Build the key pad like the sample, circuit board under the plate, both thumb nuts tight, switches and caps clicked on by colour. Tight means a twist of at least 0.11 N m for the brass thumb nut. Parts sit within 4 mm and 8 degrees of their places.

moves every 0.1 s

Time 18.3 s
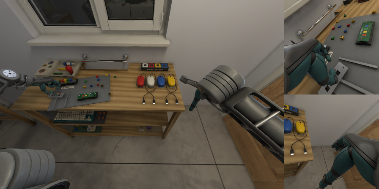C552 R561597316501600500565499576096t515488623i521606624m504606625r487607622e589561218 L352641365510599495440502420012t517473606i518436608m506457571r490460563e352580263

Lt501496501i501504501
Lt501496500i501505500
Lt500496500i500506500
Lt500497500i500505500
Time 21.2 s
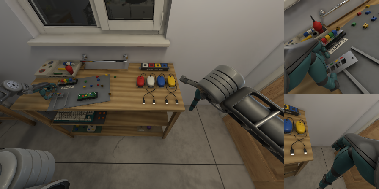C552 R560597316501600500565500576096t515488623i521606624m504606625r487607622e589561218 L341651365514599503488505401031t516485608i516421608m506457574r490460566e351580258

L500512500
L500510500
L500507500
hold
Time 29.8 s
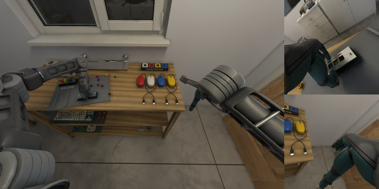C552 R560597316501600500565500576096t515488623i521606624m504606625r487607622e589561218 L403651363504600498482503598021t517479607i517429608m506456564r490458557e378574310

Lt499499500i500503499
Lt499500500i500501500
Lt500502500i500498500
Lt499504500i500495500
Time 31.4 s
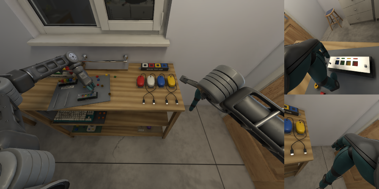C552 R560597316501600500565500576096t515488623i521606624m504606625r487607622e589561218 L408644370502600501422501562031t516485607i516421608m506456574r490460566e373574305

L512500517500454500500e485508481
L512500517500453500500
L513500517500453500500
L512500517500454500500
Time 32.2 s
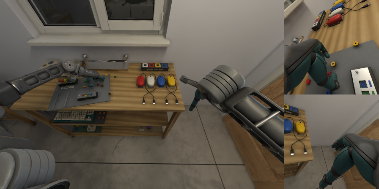C552 R560597316501600500565500576096t515488623i521606624m504606625r487607622e589561218 L416644382500600501414500450031t516485607i516421608m506456574r490460566e362576292

L511503513500462500500
L508507510500464500500
L505510507500465499500
L503512504500469499500
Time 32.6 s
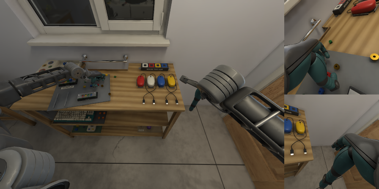C552 R560597316501600500565500576096t515488623i521606624m504606625r487607622e589561218 L420647387500600500454500411031t516485607i516421608m506456574r490460566e362574292

L502511502500474499500
L501508501500482500500
hold
hold
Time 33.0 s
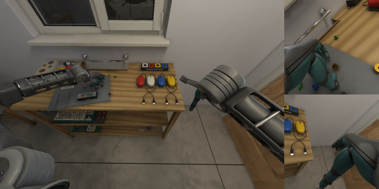C552 R560597316501600500565500576096t515488623i521606624m504606625r487607622e589561218 L420649387500600500473501404031t516485607i516421608m506456574r490460566e363573293

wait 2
L501502501t501496499i501506499
L502505501t500494500i500502500
L502508501499500500500t500492499i501507498m500500498r500499499
L501509501t501496500i501505500m500500501r500500501
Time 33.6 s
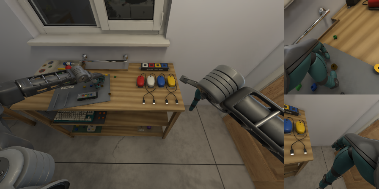C552 R560597316501600500565500576096t515488623i521606624m504606625r487607622e589561218 L421651388500600500473500404023t516479607i516425608m506456573r490460565e364573294

L500509501i501505500m500500501r500500501
L500508500i500503501
L500506499t500499499i500502500
L500505500
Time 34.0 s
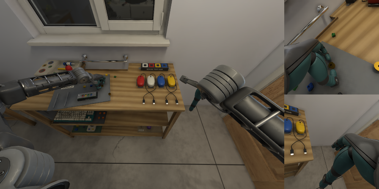C552 R560597316501600500565500576096t515488623i521606624m504606625r487607622e589561218 L421654388500600499473500404019t517477607i517431608m506456574r490460566e365573295

Lt500493498i501508497m500500498r500500498
Lt500498500i500501500m499500500r499500500
Lt500496499i500503499m500500499r500500499
Lt500502501i499496501m500500501r500500501
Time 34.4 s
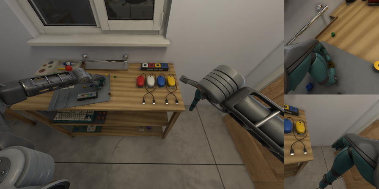C552 R560597316501600500565500576096t515488623i521606624m504606625r487607622e589561218 L421655388500600500473500404013t517473606i518434607m506457573r490460566e365574296

hold
Lt500497501i500504501
Li500504501
Li501505500
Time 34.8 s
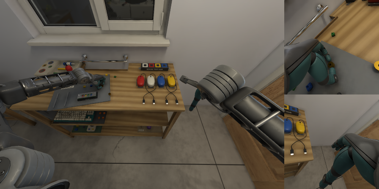C552 R560597316501600500565500576096t515488623i521606624m504606625r487607622e589561218 L421655388500600500473500404010t517471606i518436608m506457574r490460566e365574296

Lt501497500i501505500
Li501505500
Lt500499500i500503500
Lt500500499i500502499r500500499
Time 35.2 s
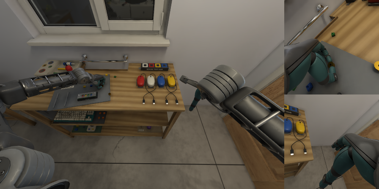C552 R560597316501600500565500576096t515488623i521606624m504606625r487607622e589561218 L421655388500600500473500404006t518469607i518439609m506457574r490460566e365573296

Lt500498498i500503497m500500497r500500497
Lt500495497i501505496
Lm500500497r500500497
L500495500500499500500t500495498i501507498m500500497r500500497
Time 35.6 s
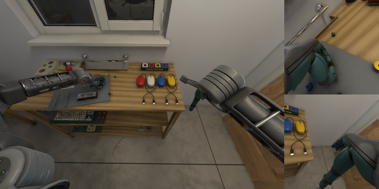C552 R560597316501600500565500576096t515488623i521606624m504606625r487607622e589561218 L421655388500600500473500404005t518468606i518439607m506457571r490460563e365574296

L500486500500497500500m500500497r500500497
L498476498500488500500m500500497r500500497e495503491
L494470496500473500500m500500497r500499497e495504492
L487474490500461500500e495503492
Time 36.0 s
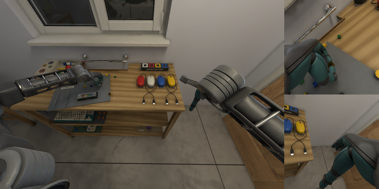C552 R560597316501600500565499576096t515488623i521606624m504606625r487607622e589561218 L420649387500600500483500401005t518468606i518440608m506456568r490460559e363574293

L479483483500456500500i501507496m500500497r500499498e495501492
L472493477499454500500
L469498475499453501500
L468500475499453501500m500499498r500499499
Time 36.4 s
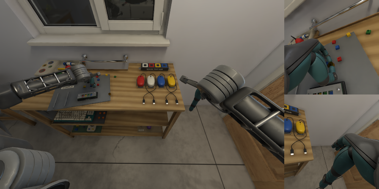C552 R560597316501600500565500576096t515488623i521606624m504606625r487607622e589561218 L411642380501600500542499409005t518468606i518440608m506456564r490458557e362575291

L468500475499454501500
L468501474499454501500e501503501
L468501474499454501500
L469501475499454500500
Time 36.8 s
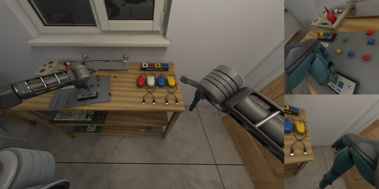C552 R560597316501600500565500576096t515488623i521606624m504606625r487607622e589561218 L399642370501600500588500452005t518468606i518440608m506455563r490458556e362575291

L469502476499456500500
L475505480499462501500
L484509487498471501500
L494509494499482500500
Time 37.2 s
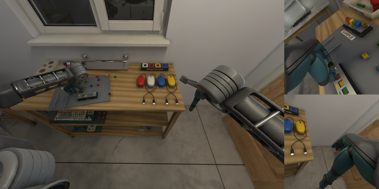C552 R560597316501600500565500576096t515488623i521606624m504606625r487607622e589561218 L388643361500600501600500507005t518468606i518440608m506455563r490457556e362575292

L498505498499492500500
hold
L500501500
L500501501500500500500
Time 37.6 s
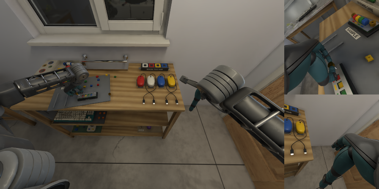C552 R560597316501600500565500576096t515488623i521606624m504606625r487607622e589561218 L387645361500600499598500518005t518468606i518440608m506455563r490457556e363575293

hold
L501502501498500501500
L502504501497500502500
L502505501
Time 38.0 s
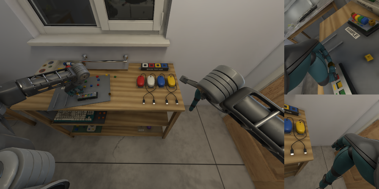C552 R560597316501600500565500576096t515488623i521606624m504606625r487607622e589561218 L387646361499600497598502518005t518468606i518440608m506455563r490457556e364575295

L501504501
L500504500
L500504500
L500504500
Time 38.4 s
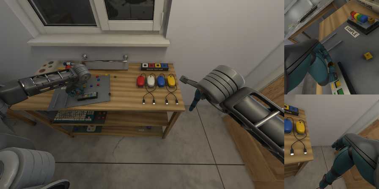C552 R560597316501600500565500576096t515488623i521606624m504606625r487607622e589561218 L388648361498600497598502518005t518468606i518440608m506455563r490457556e365575295

L500504500
hold
L500500500
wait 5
L500500500500524500500t499497498r500499499
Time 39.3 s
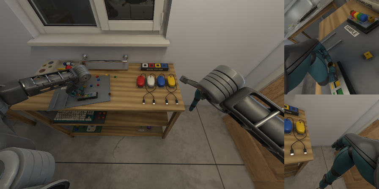C553 R565599313501600500565500576096t515488623i521606624m504606625r487607622e593563216 L392651358498600497598502518005t518468606i518440608m506455563r490457556e369577292

L500501500500548500500
L500501500500562499500
L500501500500562499500t500496499i502508496e476496448
L500500500500562499500
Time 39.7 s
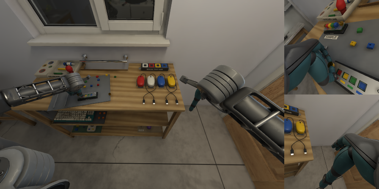C553 R565599313501600500565500576096t515488623i521606624m504606625r487607622e593563216 L392651358497600498586501448006t517468606i518440608m506455563r490457555e361575277

L501500500501561499500t500496498
L501501500500558499500
L501501500500555498500e494483469
L501501500500546498500
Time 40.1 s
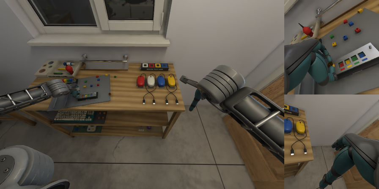C552 R560597316501600500565500576096t515488623i521606624m504606625r487607622e589561218 L387649362497600499522500402005t517468606i519440608m506455563r490457555e352567264

L501501500501534499500
L501501499500526499500
L501501499500524499500
L501501499500523499500
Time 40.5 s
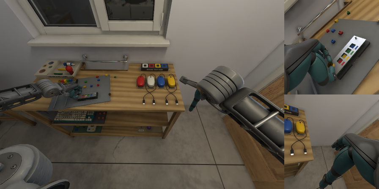C553 R565600314501600500565500576096t515488623i521606624m504606625r487607622e593564216 L392651358499600501480501402005t517468606i519440608m506455563r490457555e357562260

L500501500500523500500
L500501500500523500500
L500500500500524500500
L501500500500524500500
